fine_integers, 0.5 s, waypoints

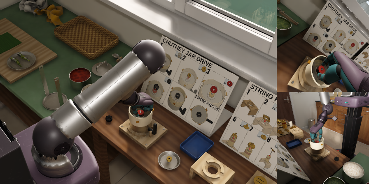R 522 170 117, 0 0 -100, 100 7 0, 14, tips 15 27 125, 15 68 125, 7 43 74, -10 40 66, -21 39 60. Base. Camera -172 -655 1313, 45 55 -71, 77 -64 0
52174,16998,11739,21434,22941,13,1357,1473,2711,12466,1479,6799,12536,657,4338,7370,-979,3982,6620,-2115,3897,5963,0,0,0

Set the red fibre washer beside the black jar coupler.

52193,16999,11736,21433,22941,15,0,1568,3596,12264,1574,5942,12338,658,4339,7071,-979,3982,6320,-2020,3899,5623,-18,-6,-1
